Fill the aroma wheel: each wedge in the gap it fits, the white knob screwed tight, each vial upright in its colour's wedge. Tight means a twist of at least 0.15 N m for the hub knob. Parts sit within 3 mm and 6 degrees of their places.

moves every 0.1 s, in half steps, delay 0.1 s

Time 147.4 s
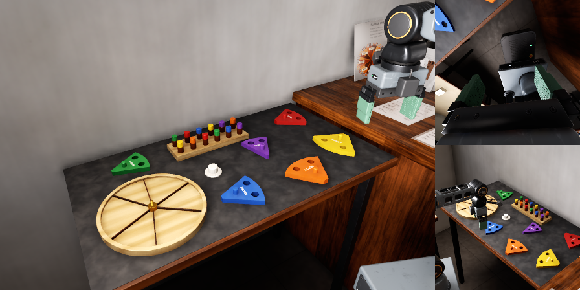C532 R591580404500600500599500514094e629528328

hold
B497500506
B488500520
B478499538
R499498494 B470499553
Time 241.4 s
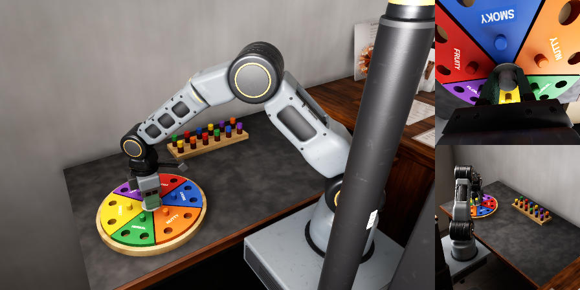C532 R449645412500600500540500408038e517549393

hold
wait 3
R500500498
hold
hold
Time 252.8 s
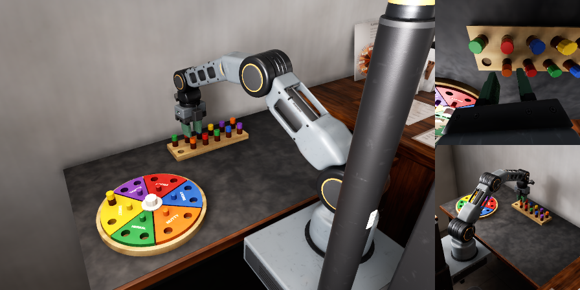C532 R473635489500600500575500566034e527561427

hold
R500516498502502500500
R500532498
R500538498500502500500
R500530500500502500466
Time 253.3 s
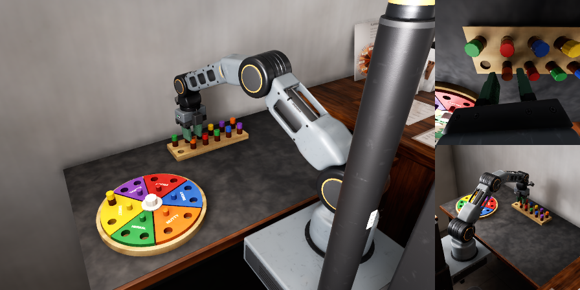C532 R473639489500600501576500565034e526562428

R502520500
R500510500
R500504500
hold
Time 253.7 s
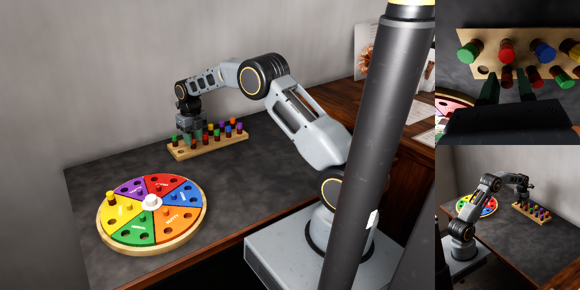C532 R473643489500600501576500565031e525564428

hold
hold
hold
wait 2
R500484500
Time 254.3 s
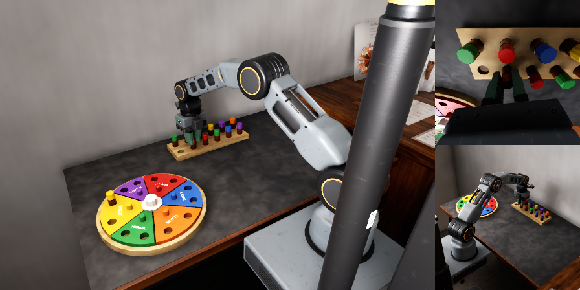C532 R473643489500600501576500565019e525564428

R500466498
R498444486500498500500
R497434467500496500500
R495446441500494500500
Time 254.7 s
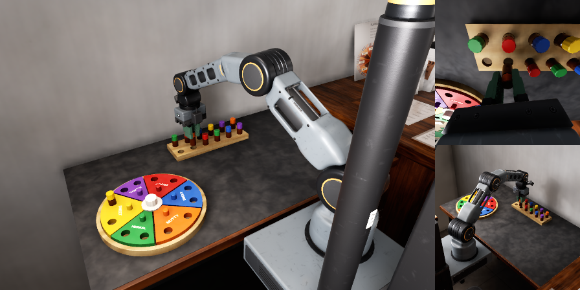C532 R473634486500600501576500565019e527560426

R492470416500492500500
R488488401498490500500
R489496397498490500500
R491500398498490500500
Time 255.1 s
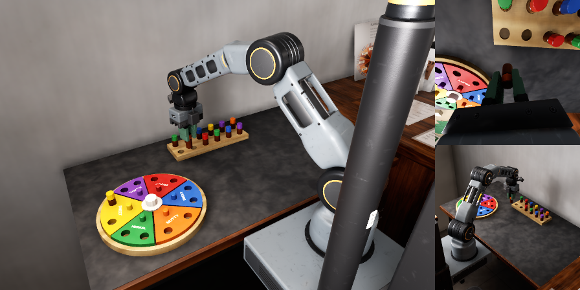C532 R471628468500600501572500570019e529549416

R491500396500488500500
R489498395500488500500
R489498397498490500500
R491500398498490500500
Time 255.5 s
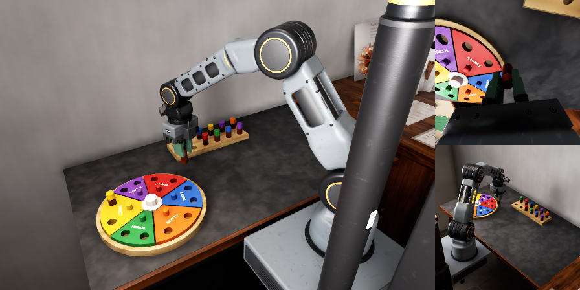C532 R469628445500600501565500576019e532542404

R489500397498490500500
R489498395500490500500
R489500397500490500500
R491500398498488500500
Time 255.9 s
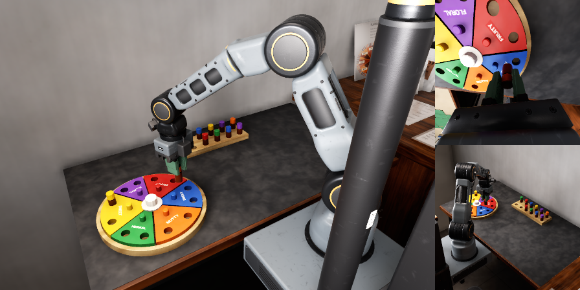C532 R467628423500600501560499580019e535537394

R489500397498488500500
R489500397498490500500
R491502400498490500500
R491514412500492500500
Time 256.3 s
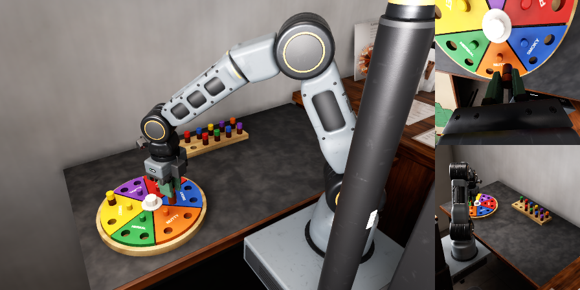C532 R465629400500600500553500585019e536535386

R493528428500494500500
R495534455498496500500
R497528481498498500500
R499514496
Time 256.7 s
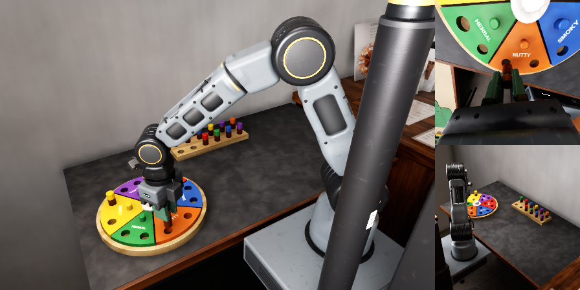C532 R464634387500600500549500587019e534536382

hold
hold
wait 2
R498508502
R496514501
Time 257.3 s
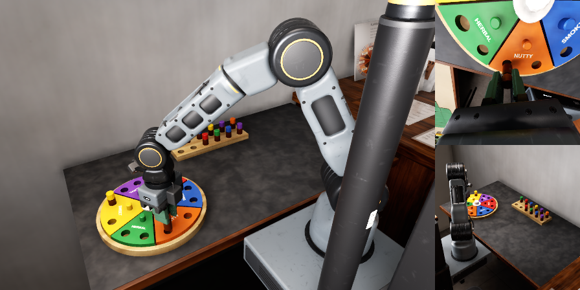C532 R464636387500600500549500587019e533537382

R498516502
R500514500
R500516500
R500518500
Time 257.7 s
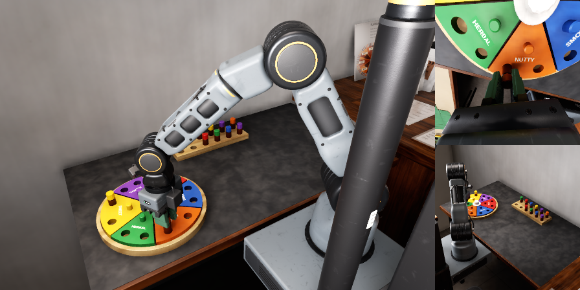C532 R463639387500600500549500587019e531538382

R500514500
R500508500
R500504500
hold
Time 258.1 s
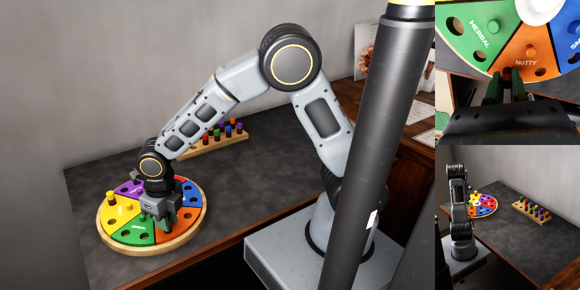C532 R463642387500600500549500587019e529539382

hold
R500500500500500500515
R500500500500500500510
hold
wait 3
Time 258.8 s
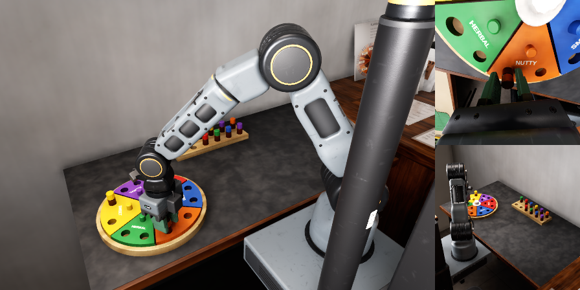C532 R463642387500600500549500587029e529539382

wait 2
R502486500
R501468504
R504452517
R507448533500500500505
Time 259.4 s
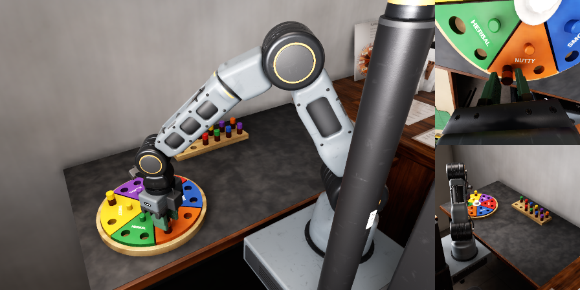C532 R463639387500600500549500587029e531538382

R513464563
R517484589500502500500
R519498604
R520500608500502500500
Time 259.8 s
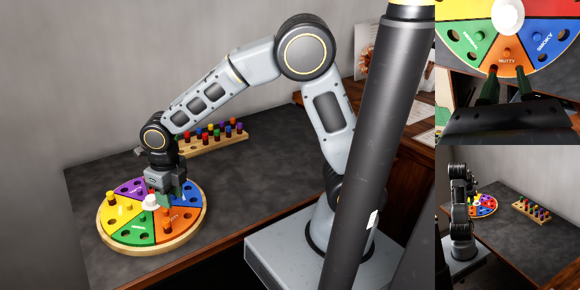C532 R466631400500600500550500587034e536535386

R522500610502504500500
R522502610
R522502610
R522500610500502498500
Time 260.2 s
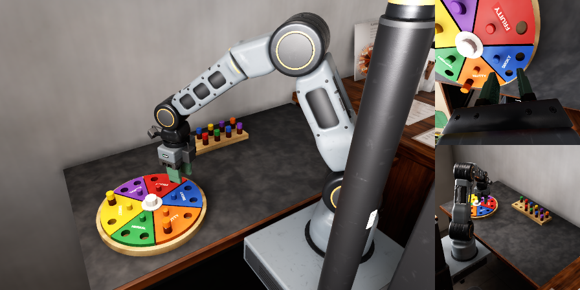C532 R470631424500600500551500586034e536537394

R522500610500504498500
R522502610
R522502612502502500500
R522500612
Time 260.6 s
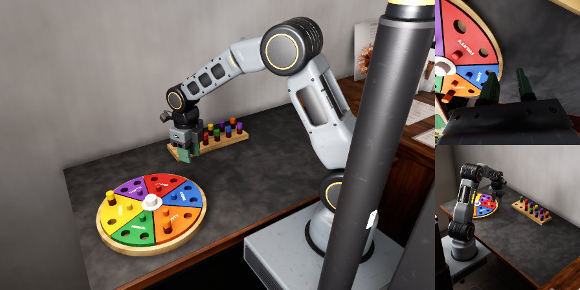C532 R475631448501600500553500585034e535540404

R522502610500504500500
R520502610
R520502612502502500500
R520502608502502500500
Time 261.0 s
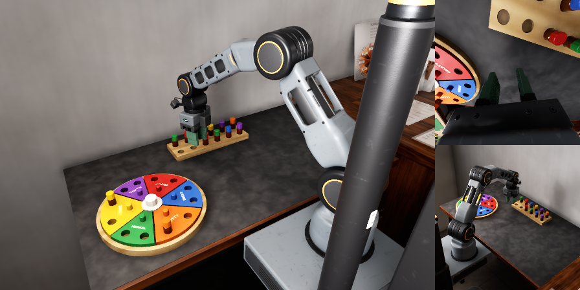C532 R480631472500600499555501584034e533547416

R518508594
R515514577502502500500
R509518548
R505518521
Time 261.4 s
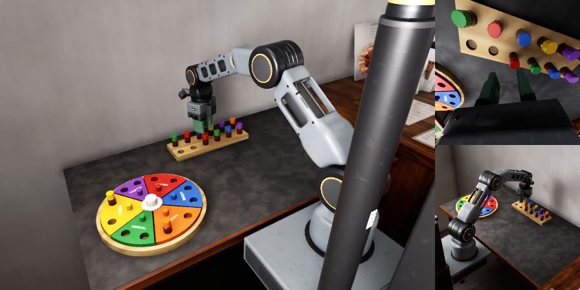C532 R484632492500600500556500583034e532557428

R499512506
hold
R500500500
hold
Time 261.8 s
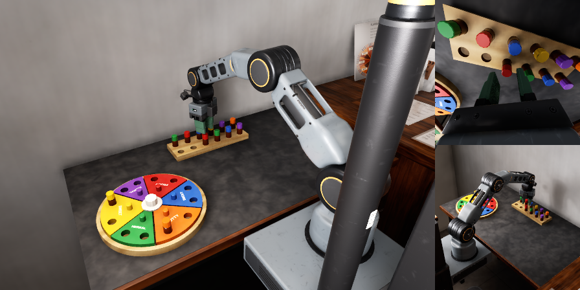C532 R484635495500600500556500583034e532560430

hold
hold
R500516498
R500532498500502502500
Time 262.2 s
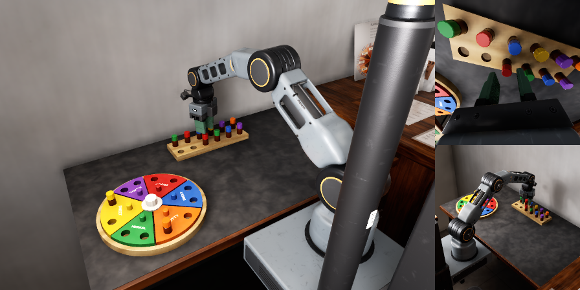C532 R484635495500600500556500583034e532559429

R500536498
R502530500500500500466
R502520500
R500510500
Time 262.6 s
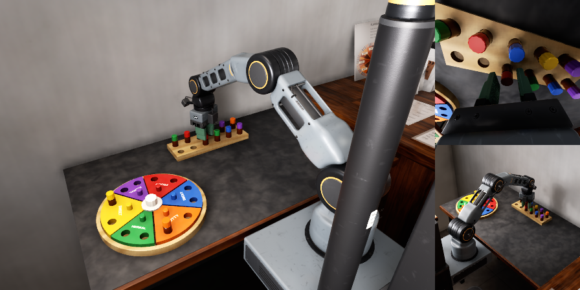C532 R484642495500600500556500583034e531561431

hold
hold
R500500500
hold
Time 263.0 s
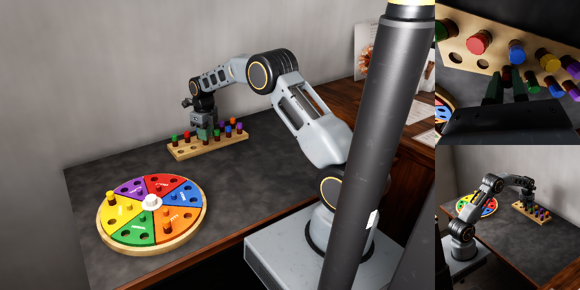C532 R484643495500600500556500583019e531562431

hold
R500484500
R498466498
R492444489
R481434475
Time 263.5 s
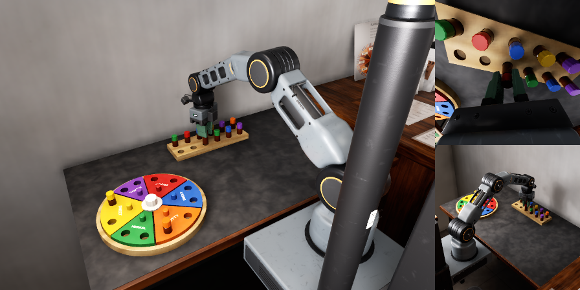C532 R484638494500600500556500583019e531560430

R465448452
R451472434
R445490423
R441496418498500500500
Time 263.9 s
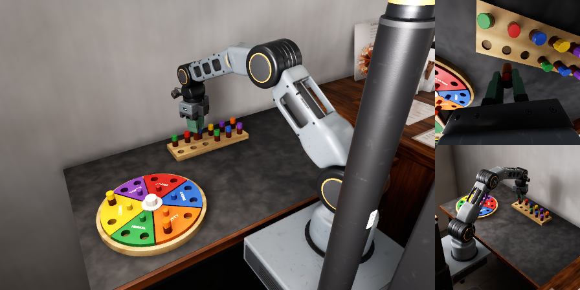C532 R476629483500600501556500583019e530554423

R440498416
R439500418
R441500418
R441500418
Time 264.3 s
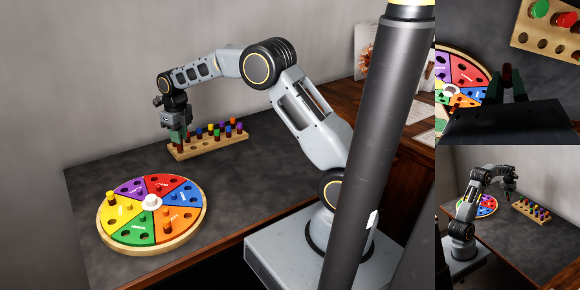C532 R463628465500600500556500583019e526552415

R441500418
R443504421
R450516430
R458530443
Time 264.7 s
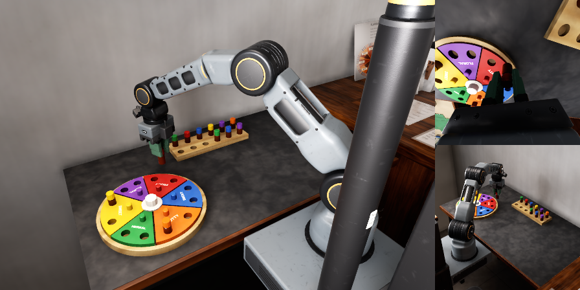C532 R451629447500600500556500583019e521552408

R475532464
R490526484
R499514496
hold
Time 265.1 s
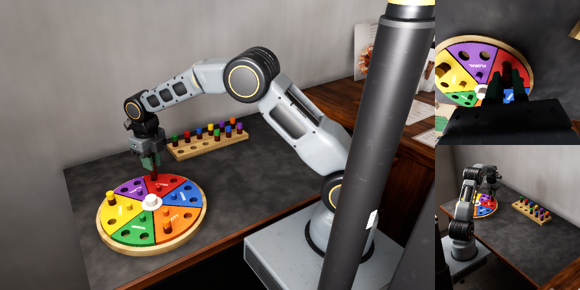C532 R446635441500600500556500583019e516554405

hold
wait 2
R500506500
R500512500502500498500
R500516500
